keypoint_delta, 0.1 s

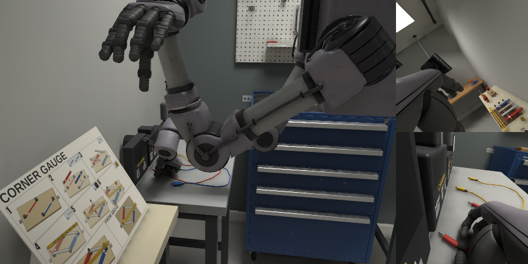R -147 569 1173, -41 89 18, 47 3 88, 11, tips 15 28 108, 22 64 109, 5 44 74, -11 40 66, -27 38 59. L -100 74 497, -20 85 -49, 20 52 83, 96, tips 15 12 123, 26 -105 124, 5 -106 125, -16 -106 122, -40 -102 103. Base. Camera 571, 0 32 95, 100 0 0

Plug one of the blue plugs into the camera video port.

R500503500t500500500i500501500m500500500r500500501l500500501 L500500500
